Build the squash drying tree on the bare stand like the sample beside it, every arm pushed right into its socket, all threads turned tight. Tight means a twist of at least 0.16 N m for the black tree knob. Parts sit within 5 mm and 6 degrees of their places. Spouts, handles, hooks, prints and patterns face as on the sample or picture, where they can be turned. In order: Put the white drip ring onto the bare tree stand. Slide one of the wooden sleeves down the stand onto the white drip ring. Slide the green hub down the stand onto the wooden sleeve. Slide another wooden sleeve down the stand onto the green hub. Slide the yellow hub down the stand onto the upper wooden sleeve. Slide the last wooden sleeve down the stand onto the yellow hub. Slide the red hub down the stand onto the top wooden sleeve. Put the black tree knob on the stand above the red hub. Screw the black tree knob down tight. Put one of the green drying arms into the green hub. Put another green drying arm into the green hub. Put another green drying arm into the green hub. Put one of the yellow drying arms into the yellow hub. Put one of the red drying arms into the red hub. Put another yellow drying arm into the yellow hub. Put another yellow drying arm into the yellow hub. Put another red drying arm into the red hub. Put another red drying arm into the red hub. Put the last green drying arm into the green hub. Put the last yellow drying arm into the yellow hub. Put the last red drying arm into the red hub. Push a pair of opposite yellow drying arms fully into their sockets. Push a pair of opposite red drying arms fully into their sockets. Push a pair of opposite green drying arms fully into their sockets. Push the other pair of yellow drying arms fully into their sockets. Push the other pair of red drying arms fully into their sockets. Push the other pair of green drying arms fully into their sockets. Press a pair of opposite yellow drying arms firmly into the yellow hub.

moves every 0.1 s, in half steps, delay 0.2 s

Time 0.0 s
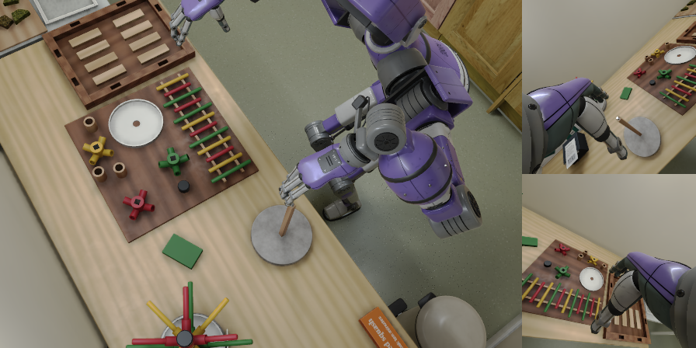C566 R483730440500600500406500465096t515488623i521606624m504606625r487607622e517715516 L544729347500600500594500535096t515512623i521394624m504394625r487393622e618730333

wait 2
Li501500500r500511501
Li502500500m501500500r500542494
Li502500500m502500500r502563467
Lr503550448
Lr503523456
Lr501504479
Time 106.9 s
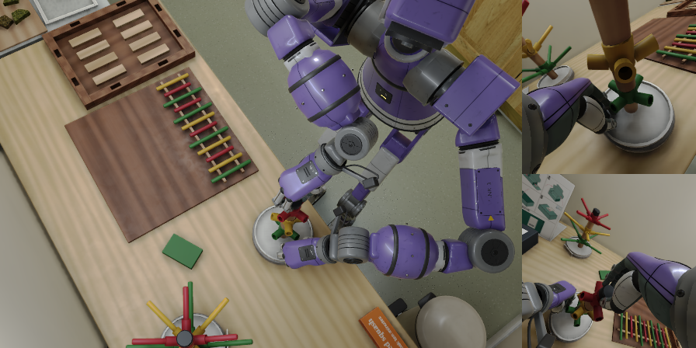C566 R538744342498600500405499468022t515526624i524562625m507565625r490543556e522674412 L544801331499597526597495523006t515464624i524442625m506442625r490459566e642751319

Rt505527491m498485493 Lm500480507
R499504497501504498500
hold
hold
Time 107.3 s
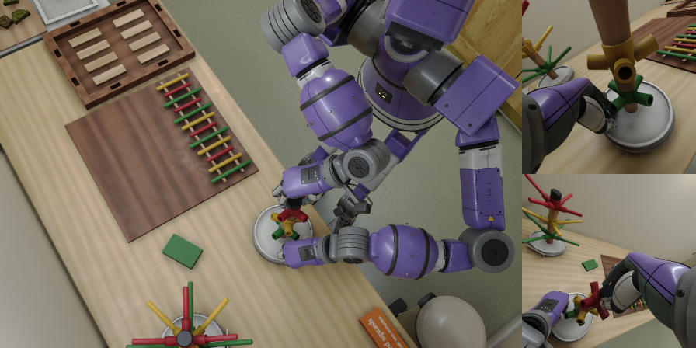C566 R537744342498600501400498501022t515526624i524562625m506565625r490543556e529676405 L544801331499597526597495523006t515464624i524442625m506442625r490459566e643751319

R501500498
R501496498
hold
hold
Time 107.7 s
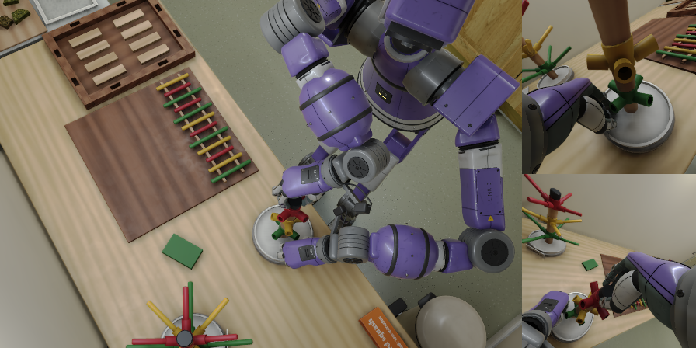C566 R537744342499600501400499502022t516527624i524563625m505564625r490543556e529676404 L544801331499597526597495523006t515464624i524442625m506442625r490459566e643751319

R498500499499498497500t502520494i498490497m500489496e487510502 Lm501480508
R498504499499492493500t501507499i499496499m500496499e471518507
R498504499498474490500t500499500i500501500m500501500
R499504497499452488500t500499500i500501500
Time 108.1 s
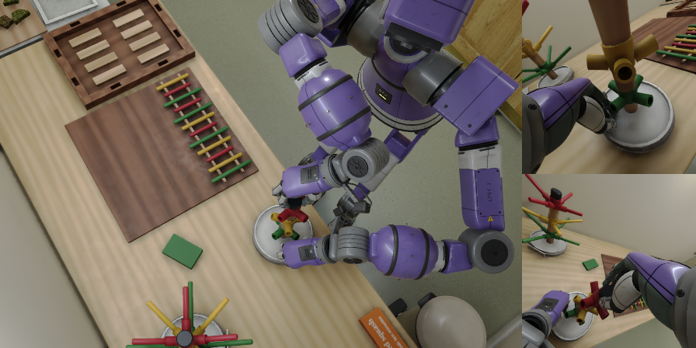C566 R537744342500600501400500500022t517526624i524563625m505565625r490543556e528677405 L544801331499597526597495523006t515464624i524442625m506442625r490459566e643751319

R499504497501422489500t500499500i500501500m500502500
R498504495504394488500t500498500i500502500m500502500
R500504496504378488500t499495500i500507500m500506500r500499502
R499504497506380489500t499496500i500508500m501507500r500499505e429546557
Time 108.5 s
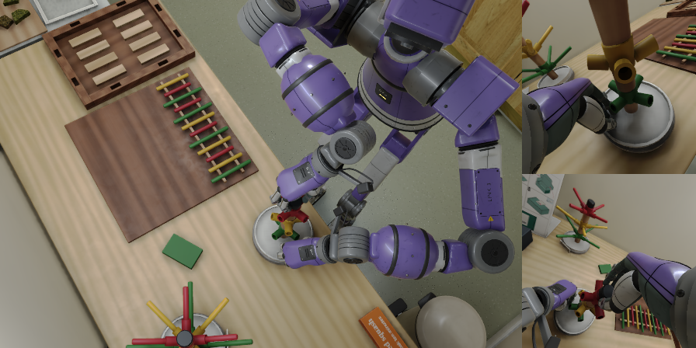C566 R538744342507600503410507457027t517524625i524566626m505567625r490543556e518679411 L544801331499597526597495523006t515464624i524442625m506442625r490459566e643751319

R499502497506384492500i500505500m501507500r500497506 Lm501480507
R500502496507386495500t499500500m501501500r500498506
R500500496508390498500r500499505
R499502497508388498500r500500504e486552488
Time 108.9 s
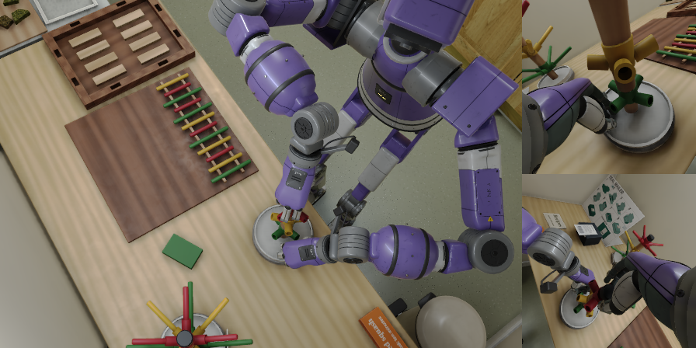C566 R538744342506599514474515405038t516520625i524573626m506575625r490541561e503688423 L544801331499597526597495523006t515464624i524442625m506442625r490459566e643752319

R501502498507386499500
R501502498503382499500
R502506501503378499500 Lm501480507
R499502502500378500500
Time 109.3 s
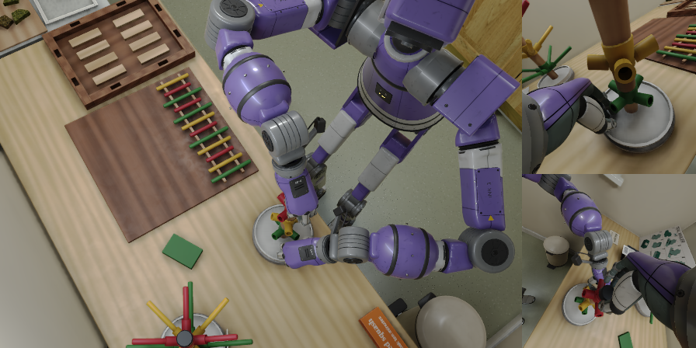C566 R538744342493598518552519417037t515521625i524573626m506573625r490540566e499699421 L544801331499597526597495523006t515464624i524442625m506442625r490459566e643751319

R500502500500406500500e530518452
R499502497500454500500
hold
hold
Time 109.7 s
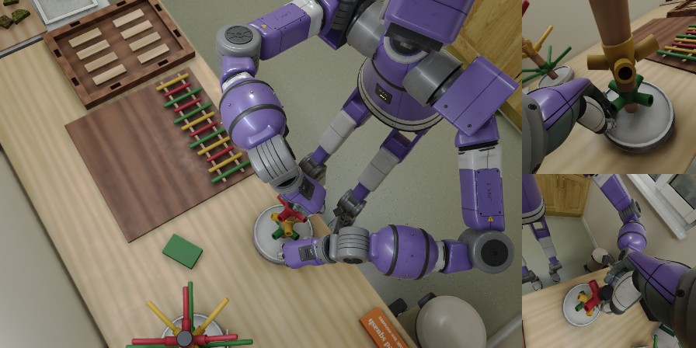C566 R538744343483598509594519473037t515521625i524573626m506573625r490540566e504707411 L544801331499597526597495523006t515464624i524442625m506442625r490459566e643751319

Rt500501500i500498500
R496500498500504500500t500505500i500493500m500495500 Lm501479507
R495498497500508500500t500506500
R495498497500524500500i500493500m500495500
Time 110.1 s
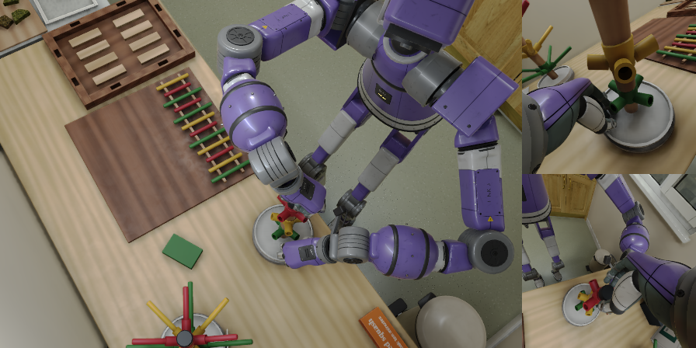C566 R538744343483598509595519474036t515521625i524572626m506573625r490540566e505707410 L544801331499597526597495523006t515464624i524442625m506442625r490459566e643751319

R497500496500546500500t500499500i500493500m500495500
R496502495499578502500i499498500m500495500e476476541
R494502494499606502500t501511498i499495499m500497499r500500499
R493502496500620500500t502521495i498492497m500495497r500500497
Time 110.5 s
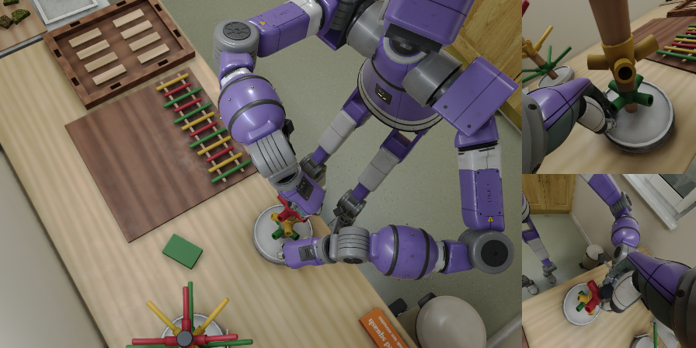C566 R538744342485598513586519452028t515523625i525565626m506567626r490540566e503707413 L544801331499597526597495523006t515464624i524442625m506442625r490459566e643751319

R493502496498622499500t502526492i498487495m499490495e493446539
R493502496498622499500m499489495r500500497e509434525
R493500496498624499500t502522493i498487496r500500497e522432509 Lm500480507
R495500497500620500500m500490496e535440489
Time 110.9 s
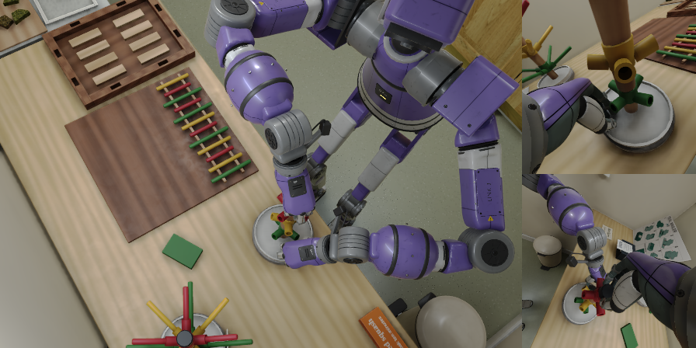C566 R538744342499598520519519404024t515526624i524565626m506566625r490540563e499698422 L544801331499597526597495523006t515464624i524442625m506442625r490459566e643751319

R495500497500624500500r500500497
R494500499500622500500e553454465
R493500501500624500500r500501497
R495500502500622500500e562470451 Lm501481507
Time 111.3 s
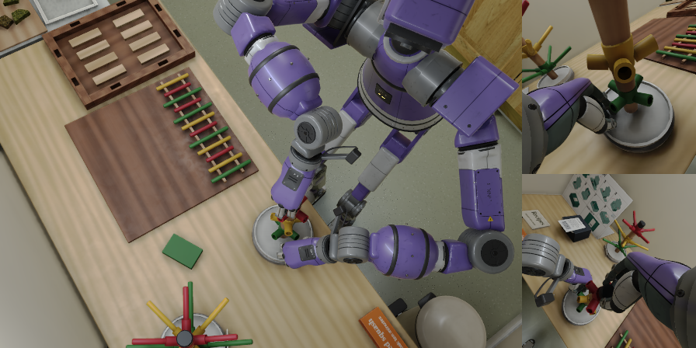C566 R537744342514598512438519424024t514526624i524564626m506566624r490540560e506685421 L544801331499597526597495523007t515464624i524442625m506442625r490459566e643751319

R495500502500622500500
R496500503500620500500t503523493r500501499
R497500501500620500500e539524448
R499500502500622500500e516558448 Lm501482507
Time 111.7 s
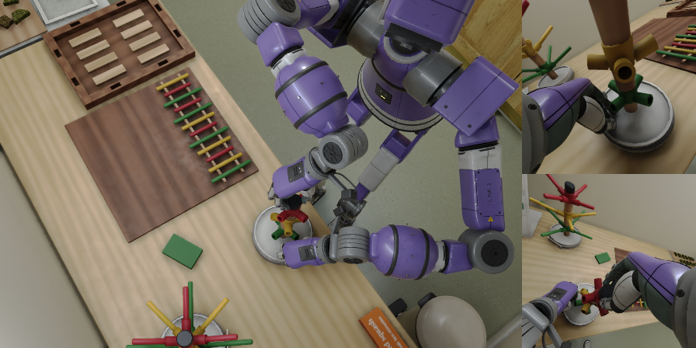C566 R537744342519598496402519500024t514526624i524564625m506566624r490541557e518679411 L544801331499597526597495523007t515464624i524442625m506442625r490459566e643751319

R499500502500612500500m500491497r500501499e507562456
R497500501500570500500
R498500499500528500500
hold
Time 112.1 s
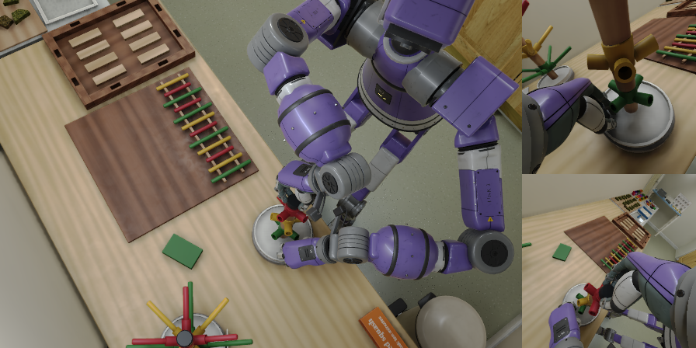C566 R537744343509598484434518573024t514526624i524564626m506566625r490542556e523688401 L544801331499597526597495523006t515464624i524442625m506442625r490459566e643751319

hold
R496498498498496499500t502518495i498491497m500493498
R496498498498492499500t501506499i499497499m500498499 Lm500483507
R496498498499476497500t500499500i500501500m500501500
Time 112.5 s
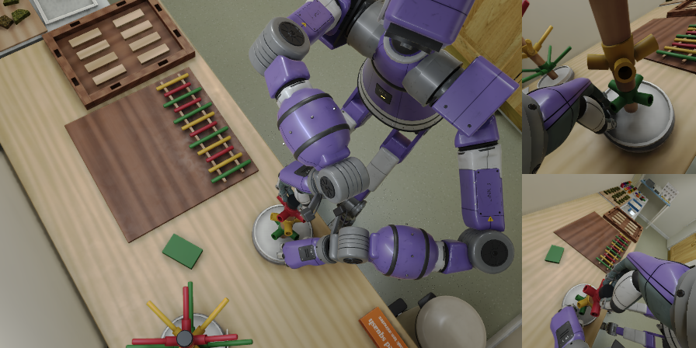C566 R537744343508598484438518576024t514526624i524564626m506566625r490543556e524689400 L544801331499597526597495523006t515464624i524442625m506442625r490459566e643751319

R495500497501454498500t500499500i500501500m500501500
R496500495500422500500t500499500i500502500m500502500e482474529
R497500494500394500500t500499500i500502500m500503500e474468541
R497500494500382500500t500496500i500507500m500506500r500499502
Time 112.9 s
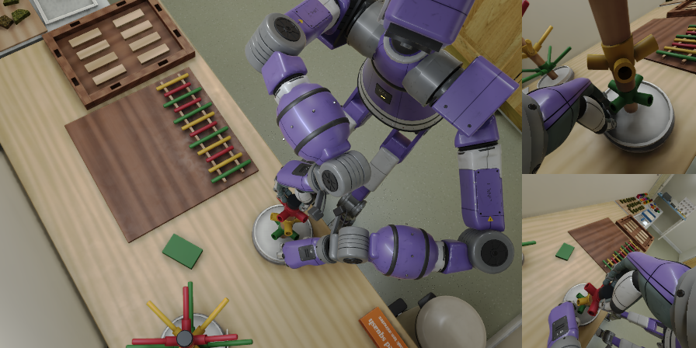C566 R537744343513598486421519558028t515523625i524566626m506567625r490543556e522688401 L544801331499597526597495523006t515464624i524442625m506442625r490459566e643751319

R498502495501376498500t500496499r500499505
R501502494501378498500t500498499m500502500r500499505
R501502494500380500500t500501500r500499506
R501502494500380500500r500499505e448530547 Lm501483507
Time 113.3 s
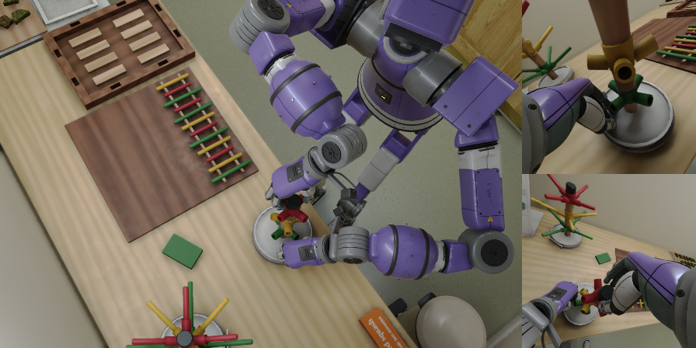C566 R537744342519598501404519478038t515520624i524572626m506573625r490542559e514685410 L544801331498597526597495523006t515464624i524442625m506442625r490459566e643751319

R502502496501378498500r500499504
R502502496501380498500
R502502496500378500500e468546522
R502502496500378500500r500500501
